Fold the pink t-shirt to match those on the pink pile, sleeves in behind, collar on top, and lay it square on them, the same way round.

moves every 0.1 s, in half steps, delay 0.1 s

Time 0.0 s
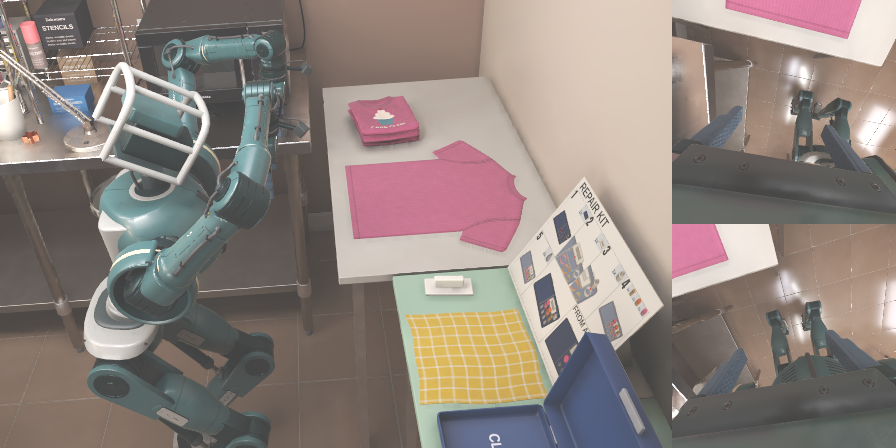C538 R450727576500600501502501400110e446688502 L451732649500600500503500400110e386697683

hold
R500494500 L500494500
R500480500e500482500 L500480500e500482500
R500464500e500464500 L500464500e500464500
R500454500e500456500 L500454500e500456498
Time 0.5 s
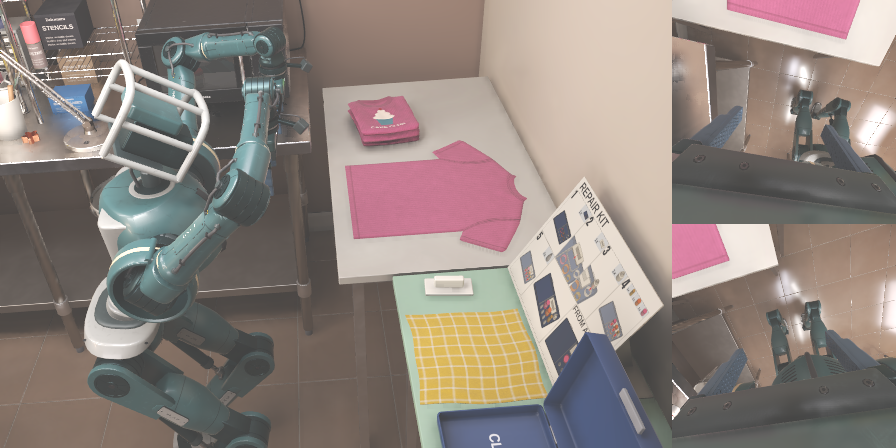C538 R450724576500600501502501400110e446686502 L451729649501600500503500400110e386696683

R500452500e498456502 L500452500e500456498
R500456500e500458500 L500456500e500458498
R500466500e502462498 L500466500e500462502
R500480500e503470496 L500480500e499472504
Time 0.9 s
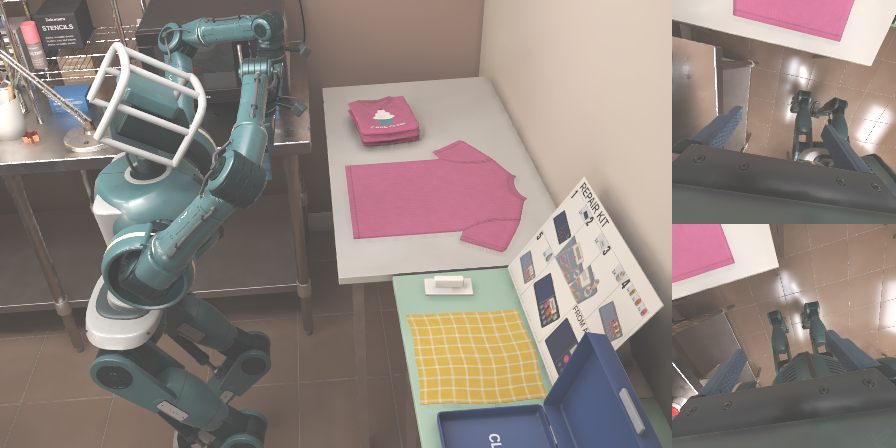C538 R450714576500600501502501400110e446677502 L451719649501600500503500400110e387686683

hold
hold
hold
hold
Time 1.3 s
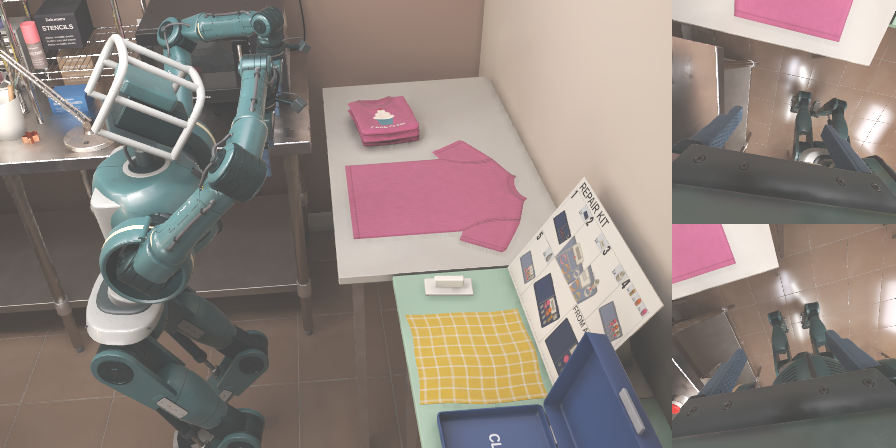C538 R450713576500600501502501400110e446673502 L451717649500600500503500400110e386683683

hold
R506504491
R514510482500502500497
R516512479
R517512477500502500497
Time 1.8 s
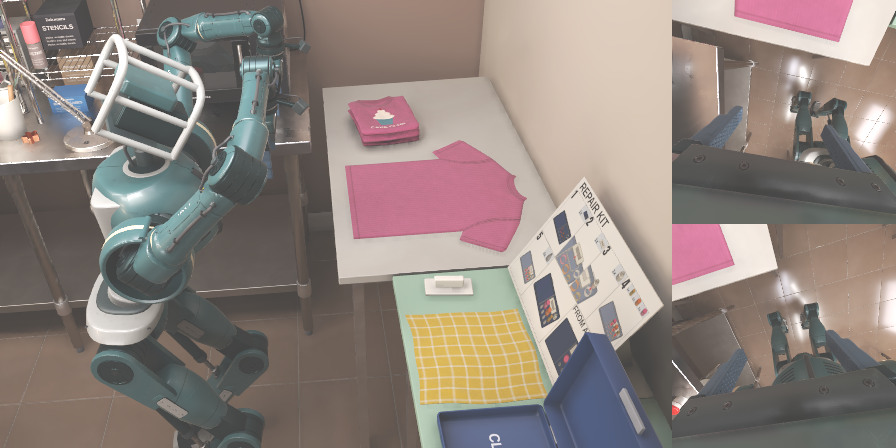C538 R451713574500600501501501400108e447674500 L451717649501600500503500400110e386682683

R519514475
R524516470498502498497
R527520467
R530522463500502500496
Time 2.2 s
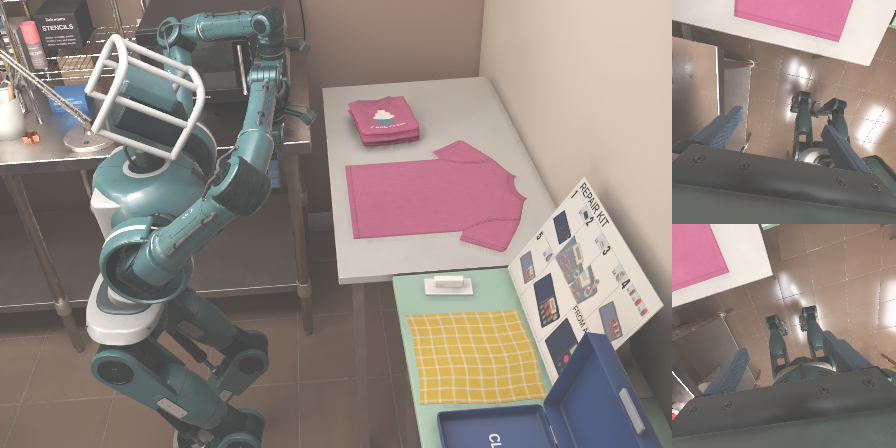C538 R456717568501600501500501400102e448676494 L451717649501600500503500400110e386682683

R533524458500504500500
R536526450500504498496
R541528445498504498500e499520453
R546532442498504498495e497520453
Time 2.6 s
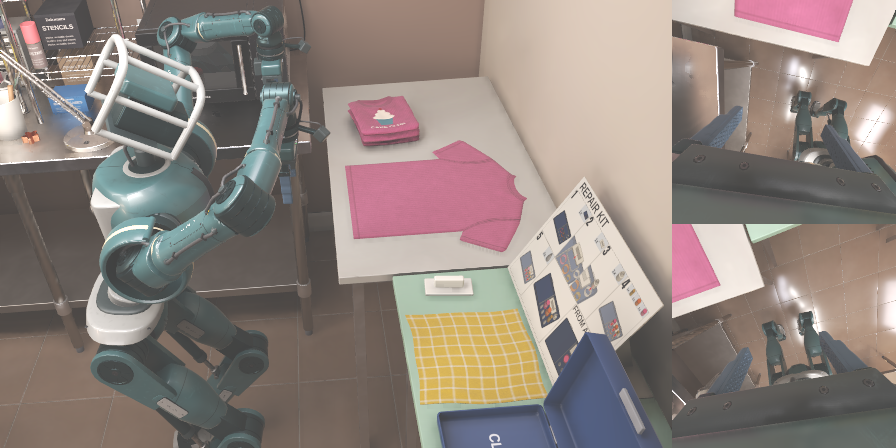C538 R463722559502600501497501400094e450681485 L451717649501600500503500400110e386682683

R549534438500504498500
R552536435500506498494
R554538431498506498500
R555540427498504498495
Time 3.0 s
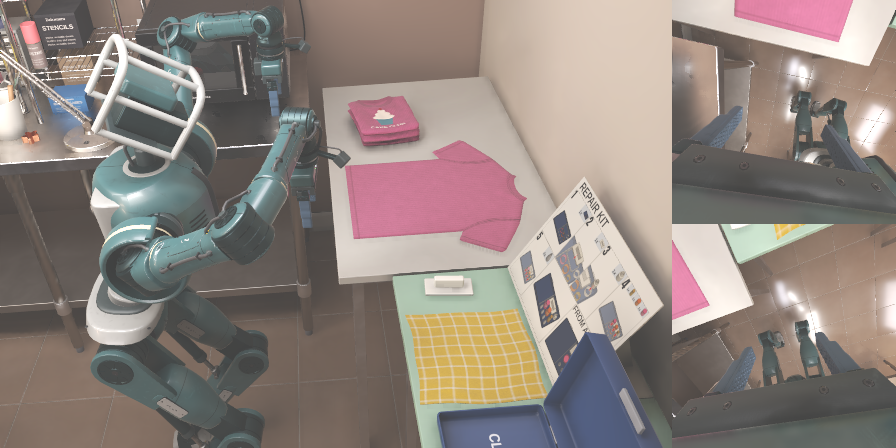C538 R474730545503600501494501400083e450687474 L451717649501600500503500400110e386682683

R556540425498506498500
R557542426498506498494e490530459
R557540428498506498500e489526465
R555538429498506498495
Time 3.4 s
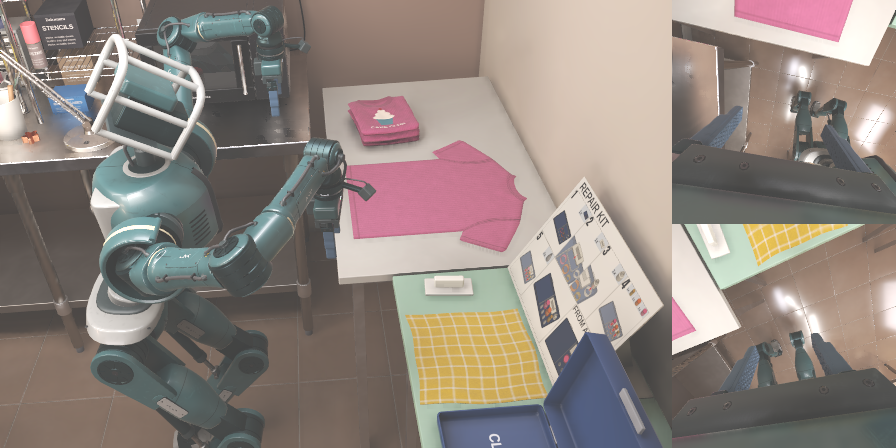C538 R487739528504600500490500401072e448695464 L451717649501600500503500400110e386682683

R554538431498504498500
R552538431498504498496
R549536436500506498500
R547532440500506498496
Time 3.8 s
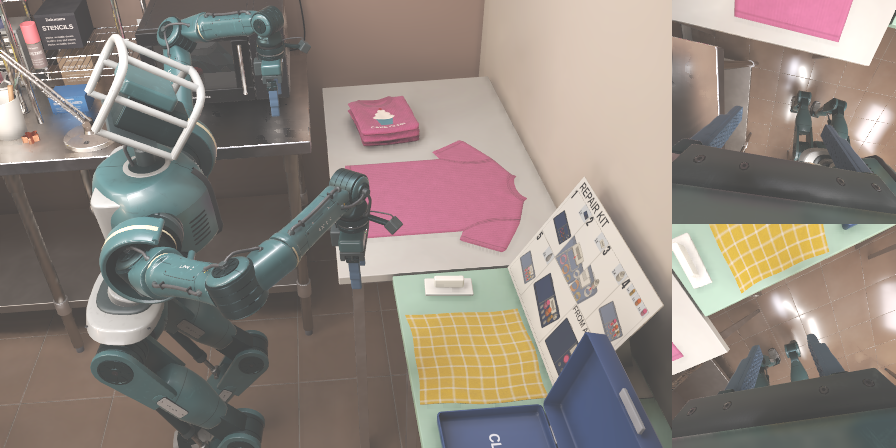C538 R499747513506600499486500401063e447702458 L451717649501600500503500400110e386682683

R543530445498504498500
R540528451498502498497e497510493
R535526456500504498500
R530520459
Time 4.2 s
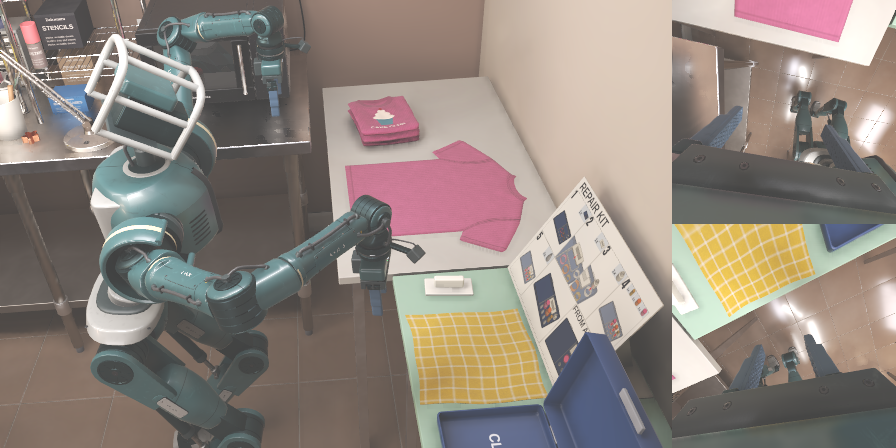C538 R509754500507600499483500402056e446706455 L451717649501600500503500400110e386682683

R527518465498502498500
R524518470498502498496
R522516474
R519514475500502500500
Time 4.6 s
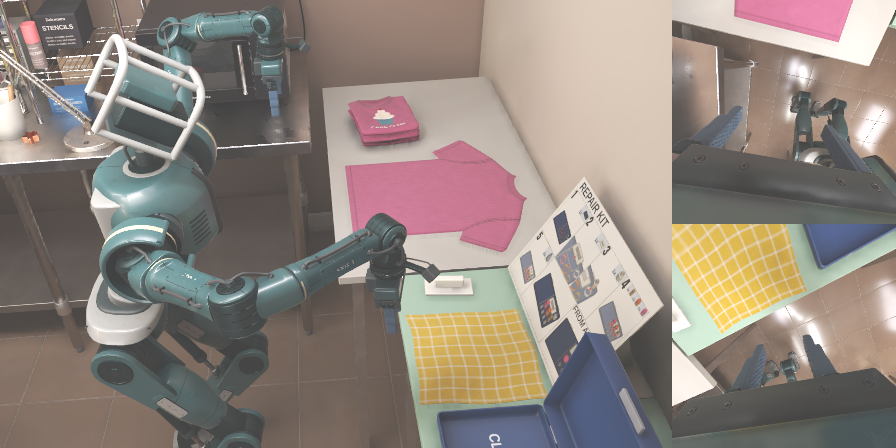C538 R515759492508600498480500402052e447709455 L451717649501600500503500400110e386682683

R516512479500502500500
R514510482
R508504489
R503502496
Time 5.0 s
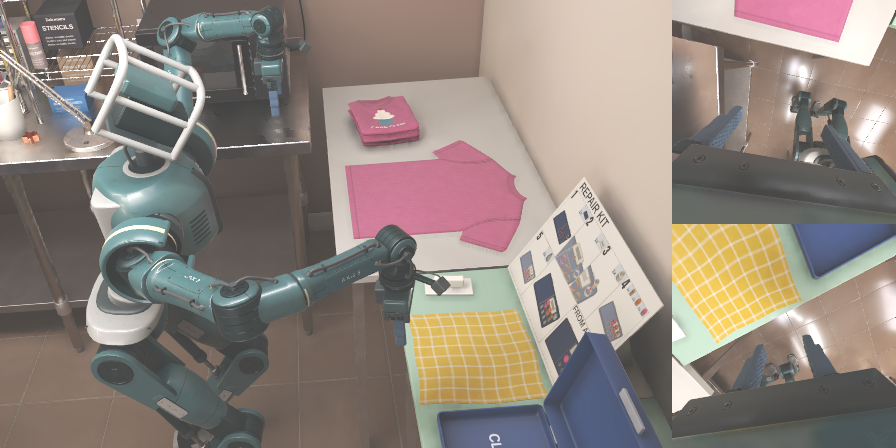C538 R519761487508600498479500402052e448711455 L451717649501600500503500400110e386682683

hold
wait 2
L500500502
L499502506498498500500
L498504510494494499500
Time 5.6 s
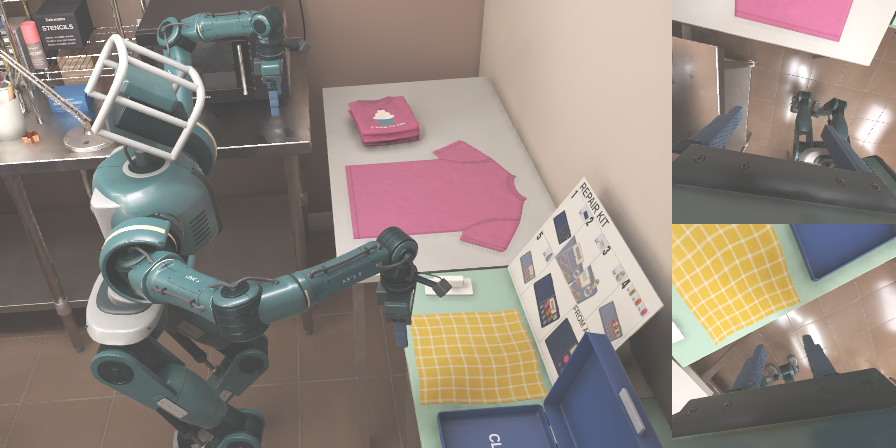C538 R519762487508600498479500402052e448711455 L451717650501600500503500400110e386683683

L497508516493492496500
L496512520491490496500e482526517
L496516522486488497500e482530517
L498518522484488497500e484540521
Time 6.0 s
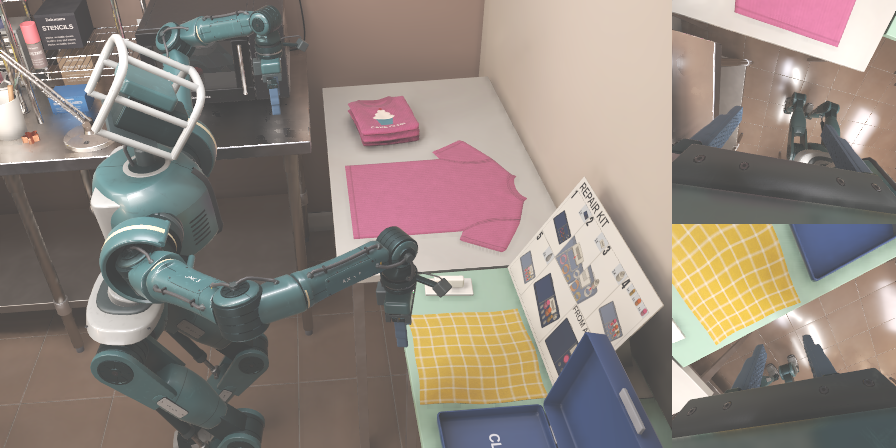C538 R519761487508600498479500402052e448711455 L450719653503600494510493401110e384687686

L500524522482488497500e487550526
L500528518482488497500e491556527
L504534513480488498500e495562526
L509538506478490500500
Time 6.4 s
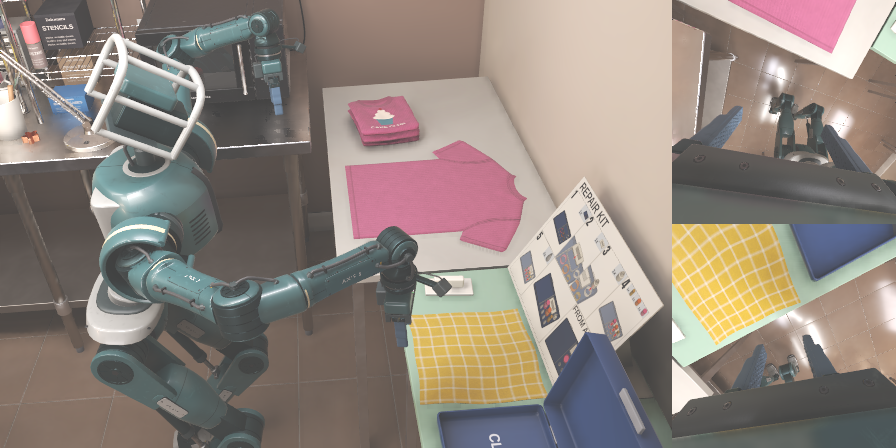C538 R519761487508600498479500402052e448711455 L450725658507598480518479404110e381698692

L513540498478494500500
L516542489478496500500e522574521
L523542476477500502500e535578519
L530540463479504502500e546574515
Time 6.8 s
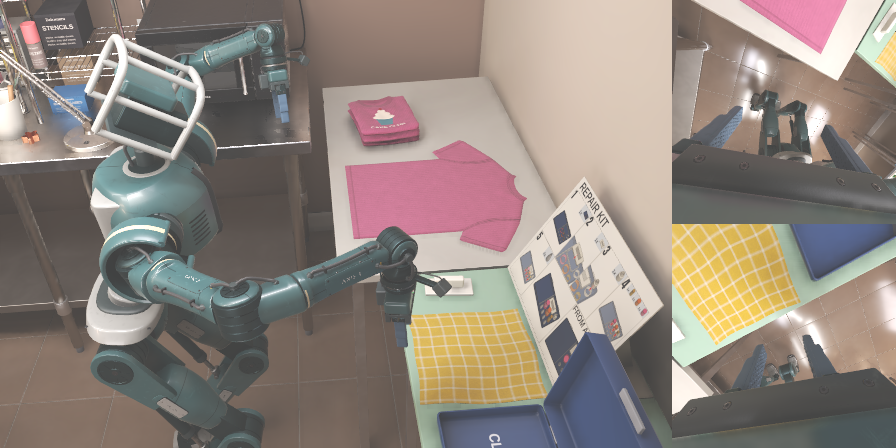C538 R519761487508600498479500402052e448711455 L453734656508593463523462410110e383714697

L532538451481508502500
Re500500502 L532532441485512503500e567556501
L532526431489514504500e578546497
L532518423495516503500e586532488
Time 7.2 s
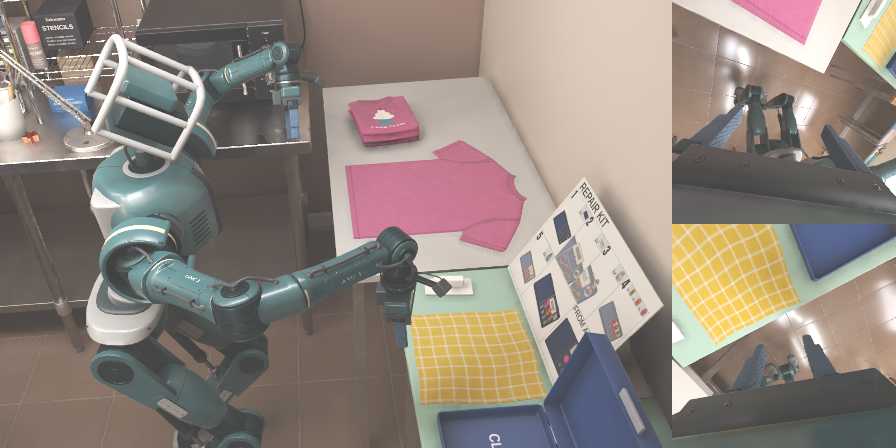C538 R519761487508600498479500402052e448711455 L460742645503587451517451415110e396728699

L526516418500520502500e589518481
R500500500 L523510415504522501500e588506477
L519506416508520500500e585492472
L514504419513518498500e582476465
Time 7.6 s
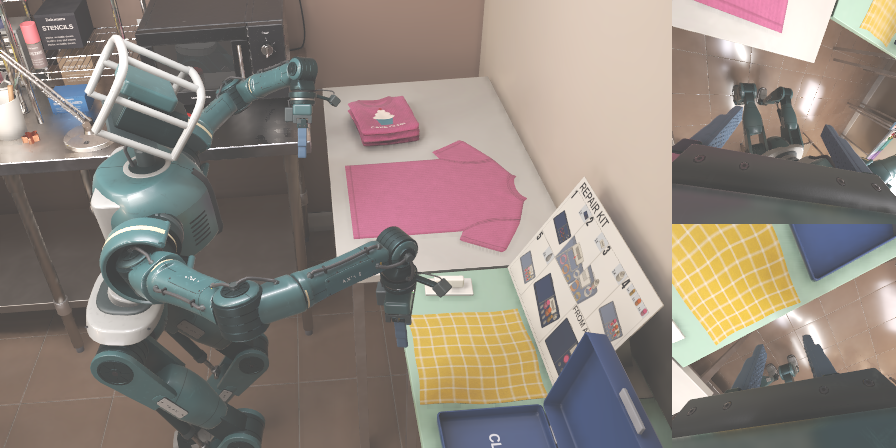C538 R519761487508600498479500402052e448711455 L466745626494587452505452412110e415733695

Re500496500 L509504424517518497500e574466464
L503504431519518496500e567458460
L501504441522516494500e559454459
L500504449524514492500e551450459
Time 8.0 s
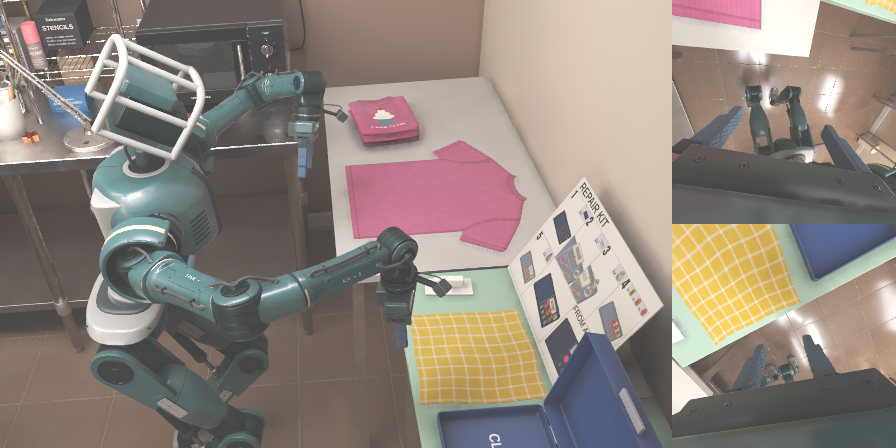C538 R520762487508600498479500402052e448711455 L468746610490593466491465407110e432726686

L500504459524510492500e541446459
L500504467522508492500e532450461
L499504473522508492500e525452464
L500504480520506492500e519454467
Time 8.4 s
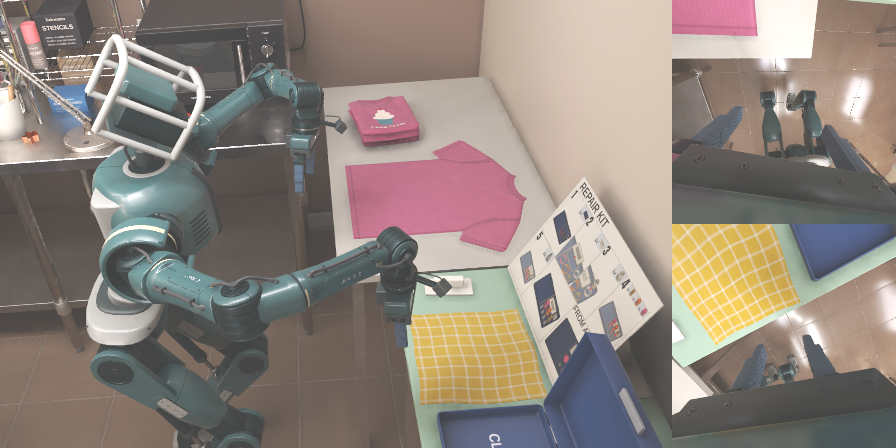C538 R519761487508600498479500402052e448711455 L468747601494599484482483403110e442715677

L503504486518504493500e511458474
L502502492514502493500e509468477
L501502494511500494500e505476483
L500502498509500498500
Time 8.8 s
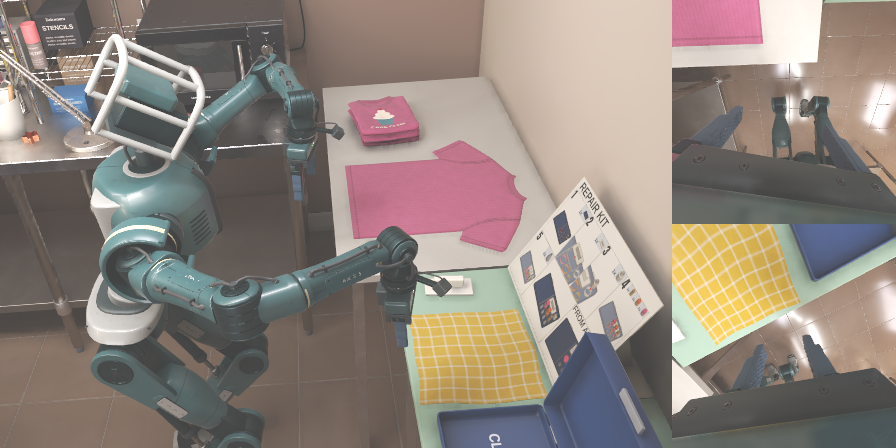C538 R520761487508600498479500402052e448711455 L468748598499600497479497402110e445706671

hold
L500500500
hold
hold
L498502489
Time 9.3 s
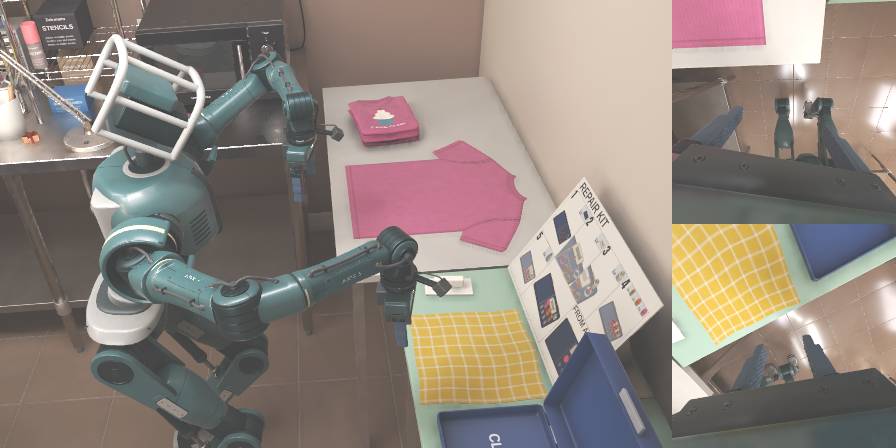C538 R519761487508600498479500402052e448711455 L468748598500600500479500402110e446704669

L494504478500500498494
L491506472
L490506467500502500493
L489508461
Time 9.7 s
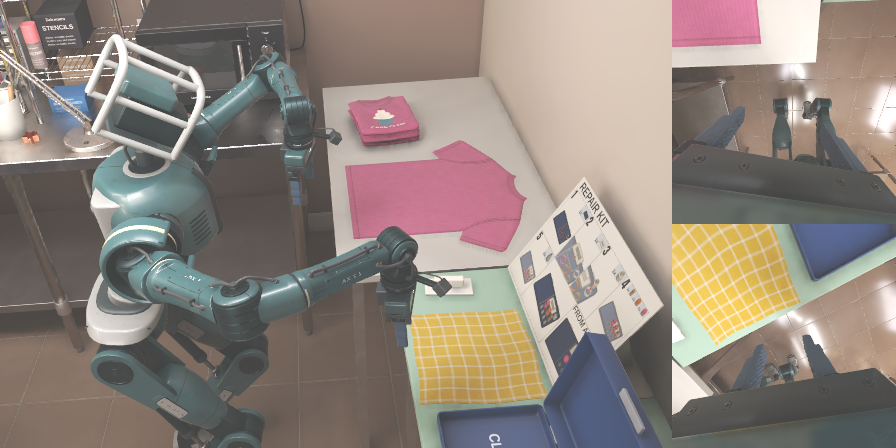C538 R519761487508600498479500402052e448711455 L467749594500600500479500402104e448703666

L487510453500500500493e520486461
L483512442
L480514435500500500492
L479516429
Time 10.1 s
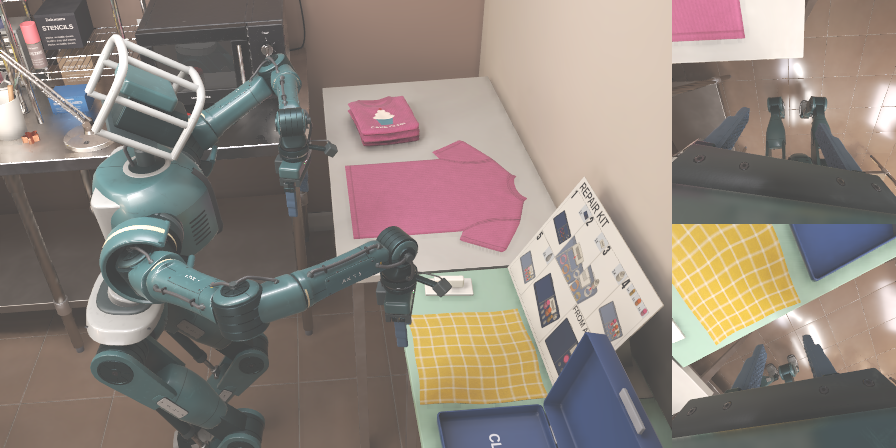C538 R519761487508600498479500402052e448711455 L464751583500600500479500402093e453701657

L479516422500500500491
L476516416
L476518416498500500492
L475518418e514492417
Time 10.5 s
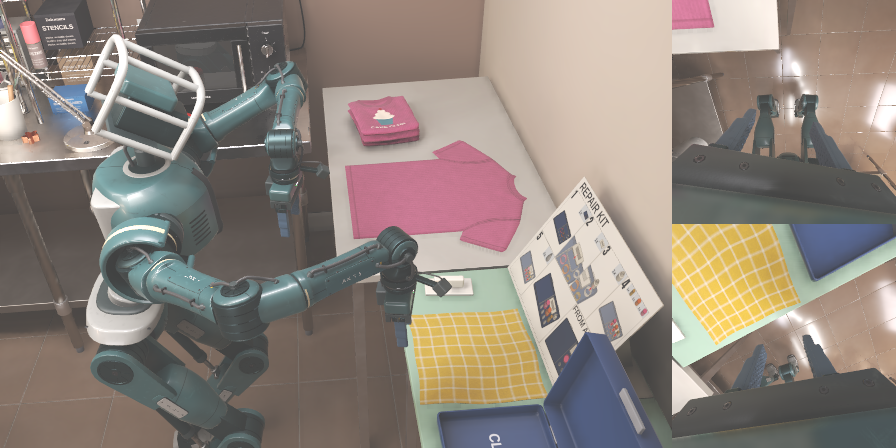C538 R519761487508600498479500402052e448711455 L459754566500600501478501402076e459699641

L477516420500500500493
L478514424
L481516431498500500495
L483514442
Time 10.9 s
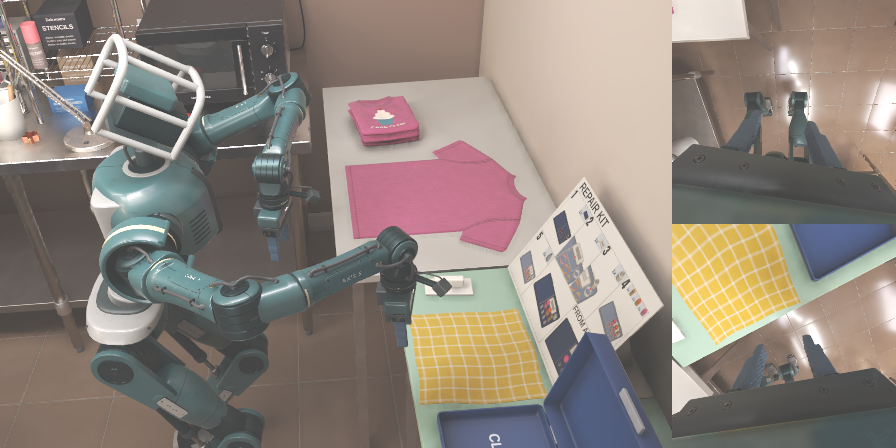C538 R519761487508600498479500402052e448710455 L454758548500600501478501402061e462698623

L486510448500500500496
L488508457
L489508465
L491506472
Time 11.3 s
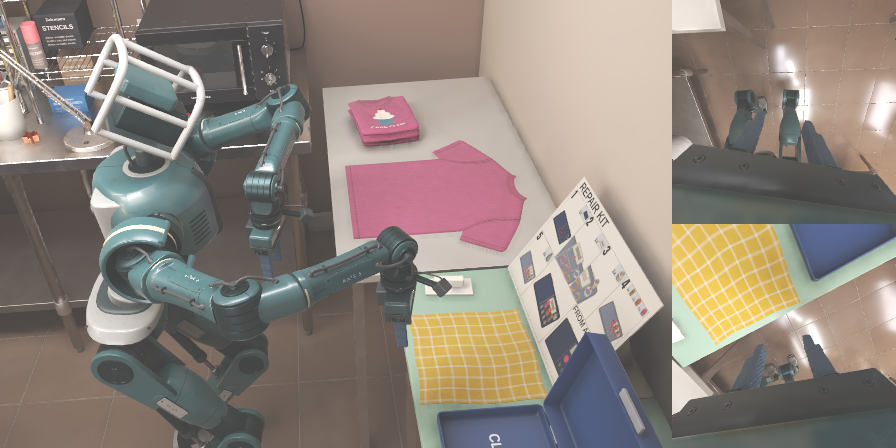C538 R519761487508600498479500402052e448711455 L451761536500600501478501402052e461700610

L494504478
L496502487
L499500496498500500497
L500500500498500500497
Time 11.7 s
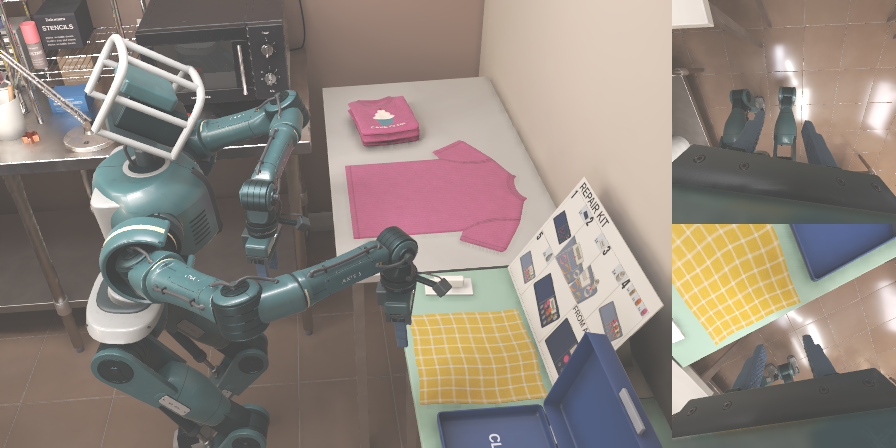C538 R519761487508600498479500402052e448711455 L449762532500600501479501402052e461700605

hold
hold
hold
B500500505
B500500518
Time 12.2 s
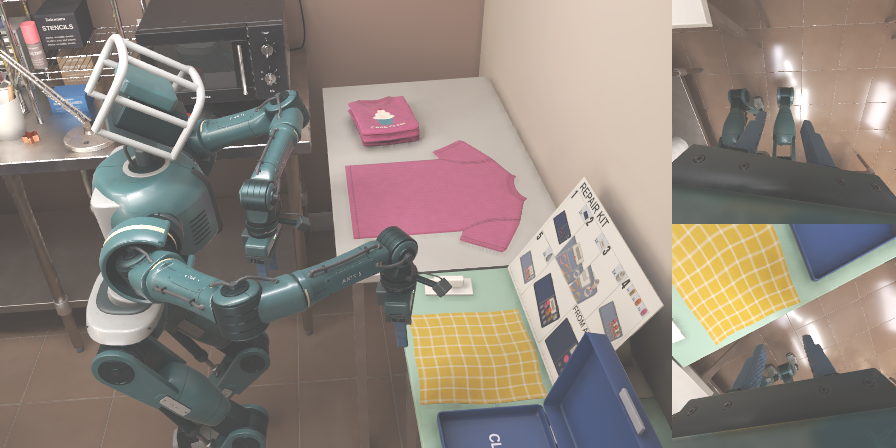C538 R520761487508600498479500402052e448711455 L449762532500600500479500402049e461700606

B500500536
B500500551
B500500558
B500500559
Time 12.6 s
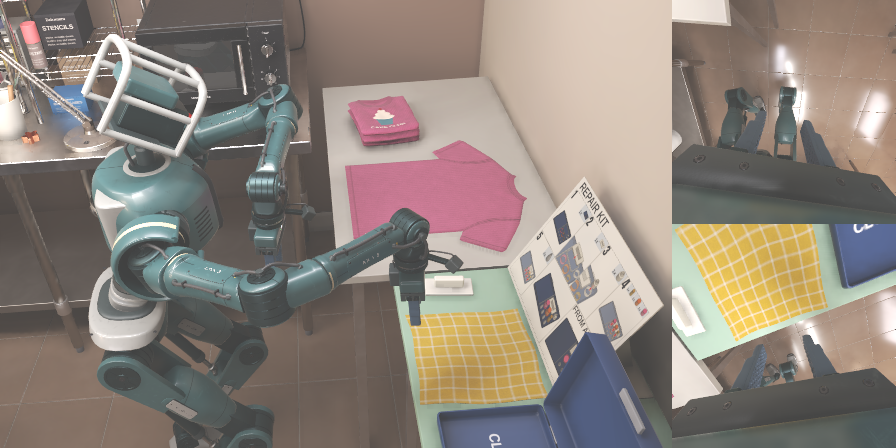C538 R528761505508600499491500400052e458711462 L453762540500600500491500400049e456700614

B500500552
B500500538
B500500520
B502501505
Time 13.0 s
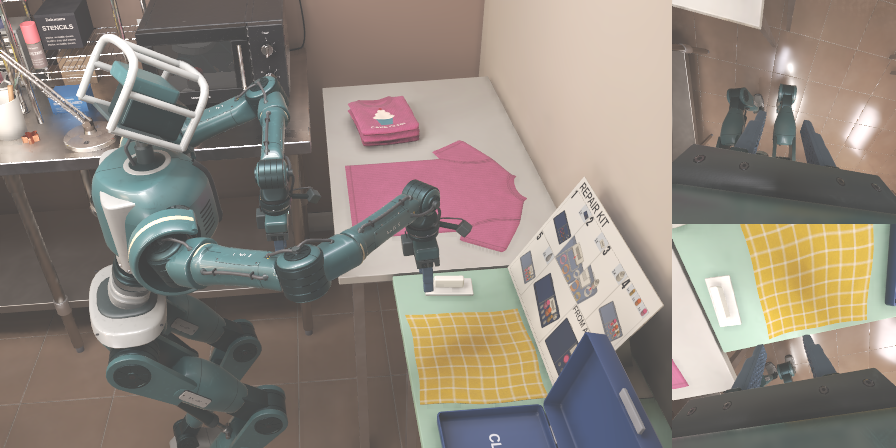C538 R535761527508600500506500400052e473710476 L455762551500600500505500400049e448700625

B506505499
B512511499
B519516500
B525521500
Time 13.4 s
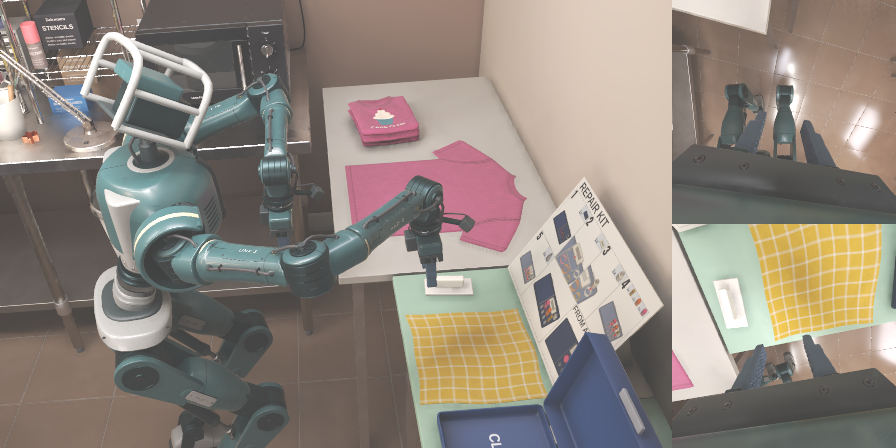C538 R537761530509600501506500400052e476711480 L458761555500600500505500400049e449700629

B530525500
B534528500
B538531500
B540533500
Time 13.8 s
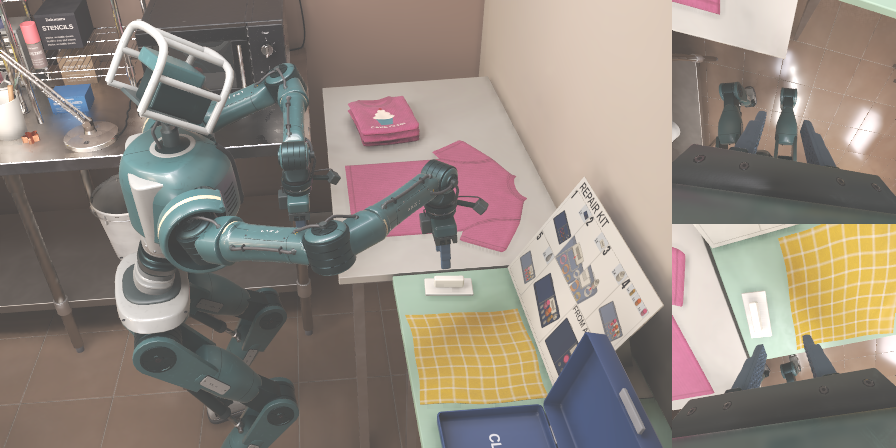C538 R547761545509600501506500400052e485711493 L468761570500600500505500400049e458700642

B542535500
B543536500
B543536500
B542535500
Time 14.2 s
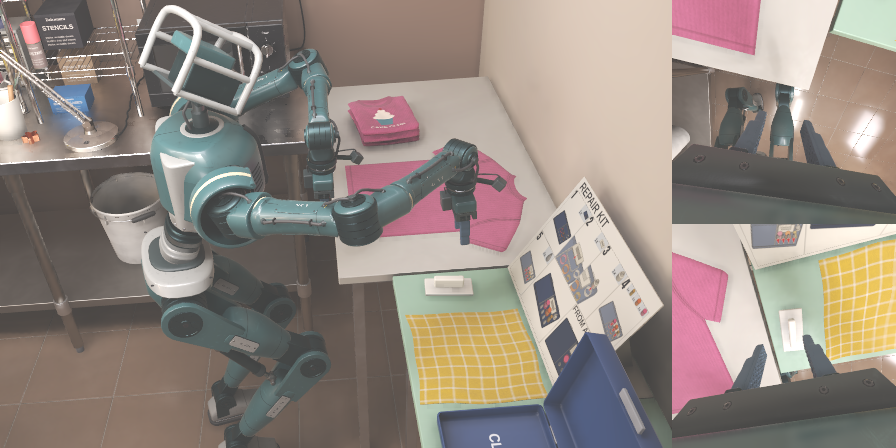C538 R561761566508600501506500400052e498711513 L482762590500600500505500400049e472700662

B540534500
B537531500
B534528500
B530524500
